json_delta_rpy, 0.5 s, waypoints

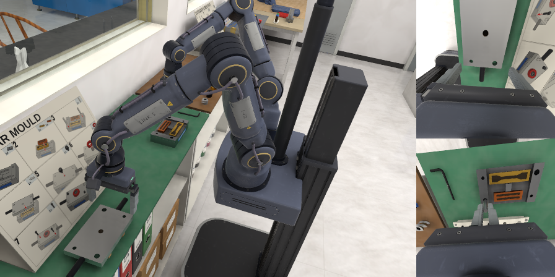R 423 -89 91, 0 0 -100, 0 100 0, 11. L 378 443 67, 0 -1 -100, 100 0 0, 110. Base. Camera 45 984 724, 16 -81 -56, -95 -27 13

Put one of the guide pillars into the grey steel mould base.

{"right": {"position": {"x": 0.3, "y": -0.1, "z": -0.2}, "rotation": {"roll": -0.1, "pitch": -0.2, "yaw": 0.8}, "grip": 0.00}, "left": {"position": {"x": -6.6, "y": 73.7, "z": -1.6}, "rotation": {"roll": 0.6, "pitch": 0.1, "yaw": 0.7}}, "base": {"forward": 0.0, "left": -0.2, "turn_left": 0.0}}
